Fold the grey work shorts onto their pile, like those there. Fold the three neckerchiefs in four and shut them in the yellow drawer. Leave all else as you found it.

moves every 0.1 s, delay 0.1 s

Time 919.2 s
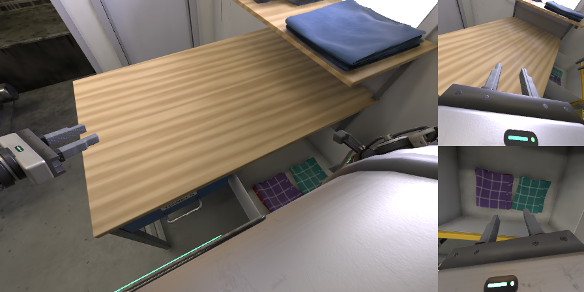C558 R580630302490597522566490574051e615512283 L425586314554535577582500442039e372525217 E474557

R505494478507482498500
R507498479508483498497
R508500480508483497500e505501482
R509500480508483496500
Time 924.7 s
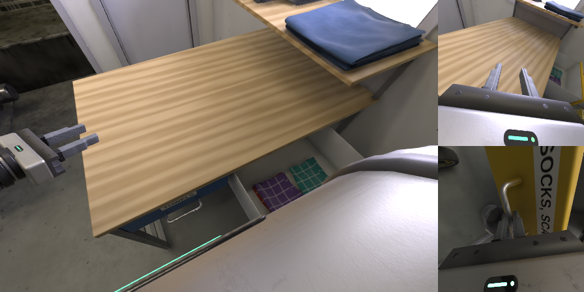C558 R594664275473580554464440571010e608559284 L424585314554535577582500442039e372525217 E474557

R483498533
R483498533505501503500
R482498533506501503500
R483498533506501503500
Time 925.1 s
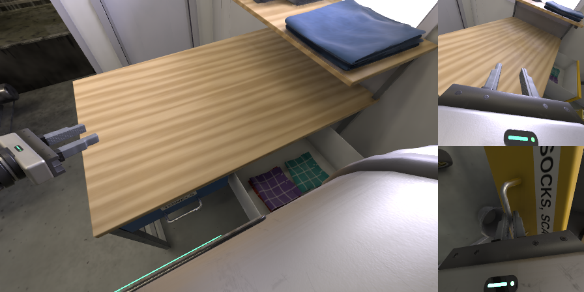C558 R590664283471578555464438570010e608557286 L424585314554535577582500442039e372525217 E474557

R482498534505501503500
R483498533505501503500
R482498534505501503500
R483498533505501503500e495500509
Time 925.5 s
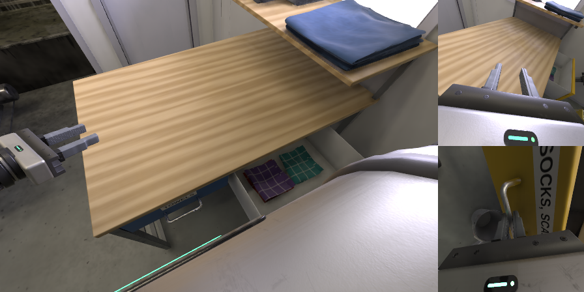C558 R585664292470576558465435567010e608556288 L424585314554535577582500442039e372525217 E474557

R482498534505501503500
R483498534505501503500
R483498534505501503500
R483498533505501503500
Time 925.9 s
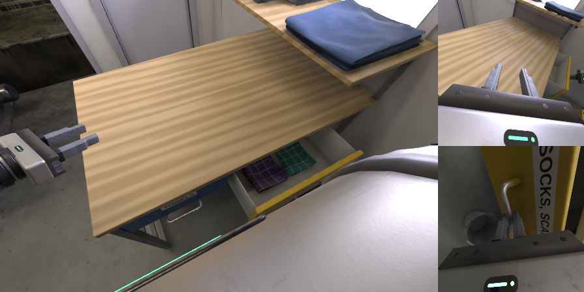C558 R581664301469574560466432565010e607556290 L424585314554535577582500442039e372525217 E474557

R483498533505501503500
R483498534505501503500
R482498534505501503500
R482498534505501503500
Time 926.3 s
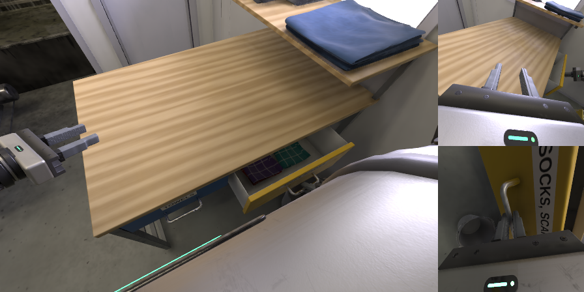C558 R576664310467571562468430563010e606556292 L424585314554535577582500442039e372525217 E474557

R483498533505501502500
R483498533505501503500
R483498533505501503500
R482498534505501503500
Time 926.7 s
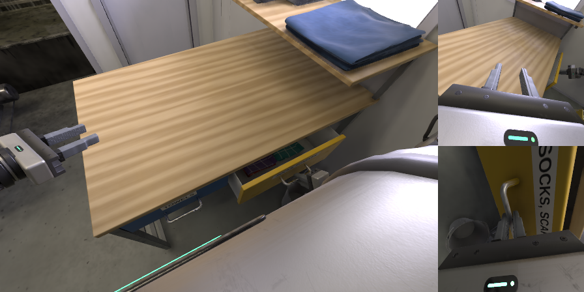C558 R571664319466568565469427561010e605557294 L425585314554535577582500442039e372525217 E474557

R483498534505501503500
R484498531505501502500
R486498528504501502500
R488498524504501502500
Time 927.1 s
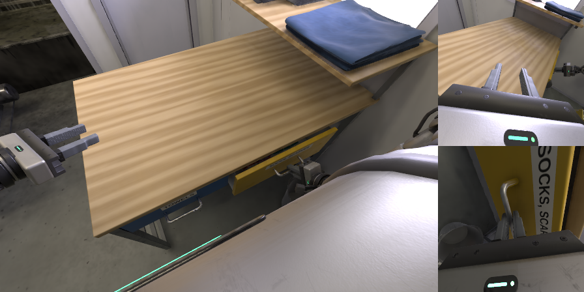C558 R567664328465565568470424558010e603558295 L425585314554535577582500442039e372525217 E474557

R490498520
R492498516
hold
R494498511
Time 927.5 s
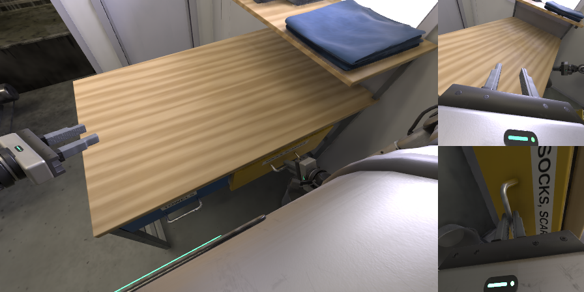C558 R565664332465564569471423556010e602559296 L425585314554535577582500442039e372525217 E474557

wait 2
R494498512
R493498513e495502505
R492498514
R492498515
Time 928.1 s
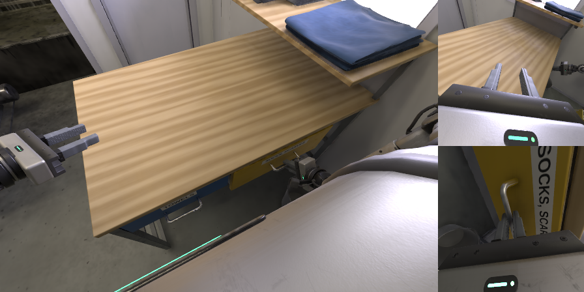C558 R564664333465563569471423556010e601559296 L424585314554535577582500442039e372525217 E474557

R492498516
R491498516
R492498515
R493498514
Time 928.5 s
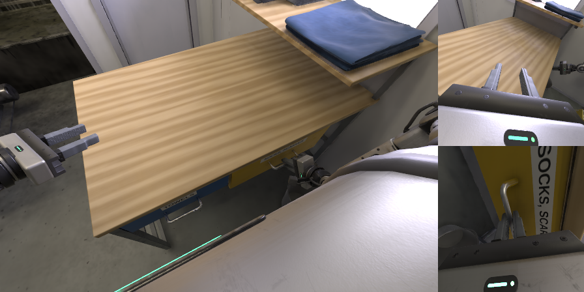C558 R563664335465563569471423556010e601559297 L424585314554535577582500442039e372525217 E474557

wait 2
R493498513
R492498514
R492498515
R492498516
hold
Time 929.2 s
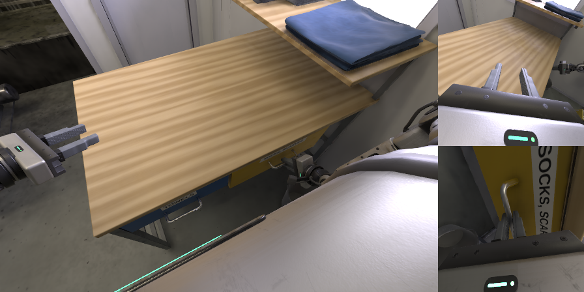C558 R563664335465564569470423557010e601559297 L424585314554535577582500442039e372525217 E474557

hold
R494497512
R496497508
R498497504
R499497501
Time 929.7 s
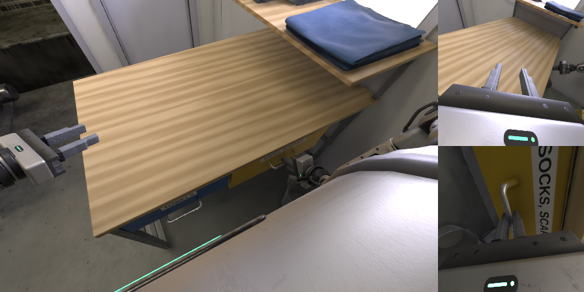C558 R563664335465564569471423556010e600559297 L424585314554535577582500442039e372525217 E474557

R500497500 L500500500
hold
hold
R500497500501501501510
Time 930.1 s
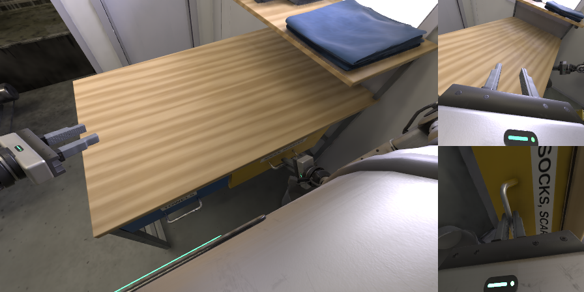C558 R563664335465562570472422555010e600560296 L425585313554535577582500442039e372525217 E474557

R500497500501501501504
hold
R501500498
R500500499499500500513
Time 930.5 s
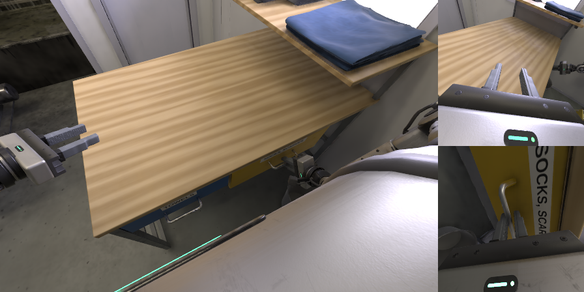C558 R563664335465561571472421555015e601560297 L425585314554535577582500442039e372525217 E474557

hold
R500500499
hold
hold
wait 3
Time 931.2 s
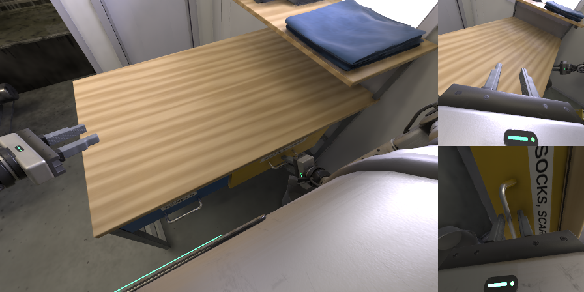C558 R563664335465562570472422556028e601559297 L425585314554535577582500442039e372525217 E474557

R500501500
hold
R500501500
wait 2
R503496494
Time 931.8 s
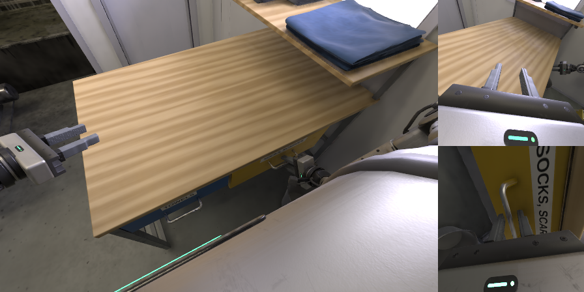C558 R564664335465562570472422555028e601560297 L425585314554535577582500442039e372525217 E474557

R506490488500500500503
R510484482
R511480478500500500508
R512477477
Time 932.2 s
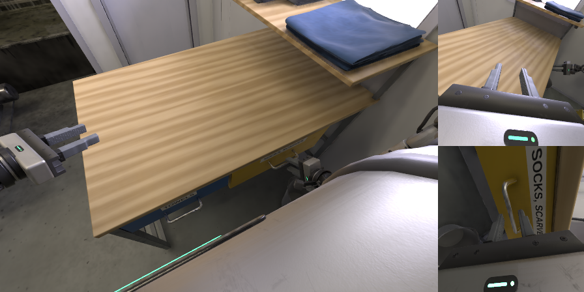C558 R566659329465562570472422556039e604556295 L425585314554535577582500442039e372525217 E474557

R511475478501499500508
R509474479
R508473480500500500509
R508472481
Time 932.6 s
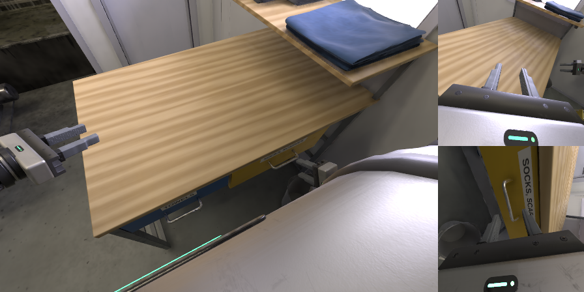C558 R571648320465562570472421555056e609547292 L425585314554535577582500442039e372525217 E474557

R507472482500500501504
R505476485
R503482490
R502491496
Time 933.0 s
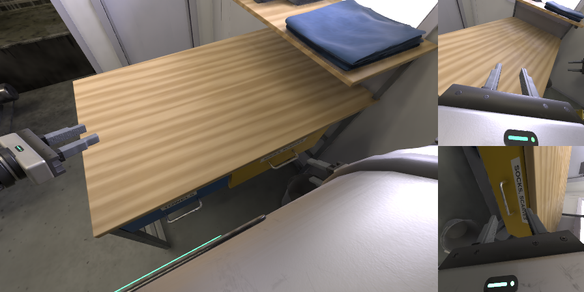C558 R573637313465562570472421555060e613536289 L425585314554535577582500442039e372525217 E474557

R501497499
R500500500
hold
E499498
E496481
E490452
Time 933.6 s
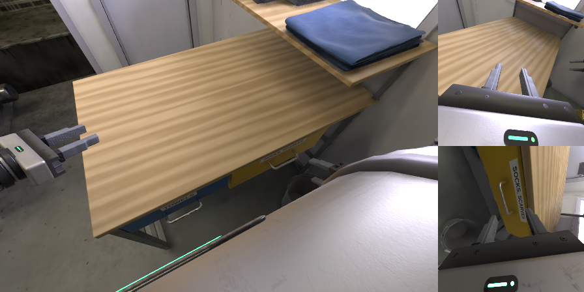C557 R574636312464562570472421555060e614534289 L424586313554535577582500443039e372525216 E474557

E484421
E481403
E482407
E487433
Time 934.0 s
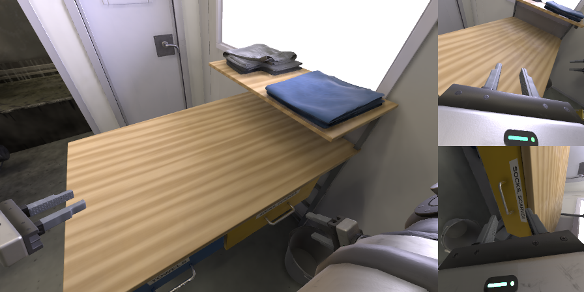C539 R568642313460562568469421553060e610541292 L419592305549535580585500448039e373531205 E471539

hold
hold
hold
hold
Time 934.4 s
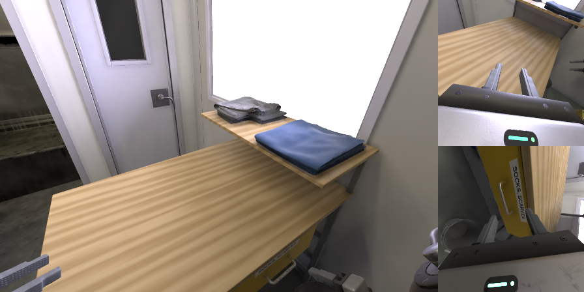C529 R565647314458562566467421552060e608545295 L417596301546535582587500451039e374536199 E469529

hold
hold
hold
hold
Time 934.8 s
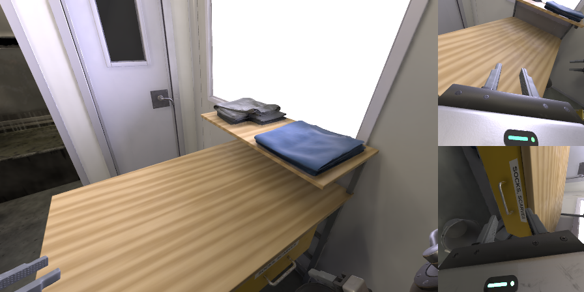C529 R565647314457562566467421552060e607545295 L417596301546535582587500451039e374536199 E469529

hold
hold
hold
hold
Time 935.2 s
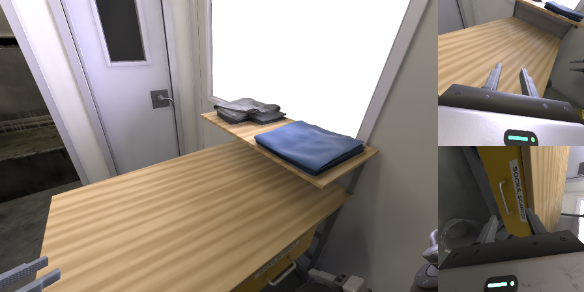C529 R565647314457562566467421552060e607545295 L417596301546535582587500451039e374536199 E469529

done
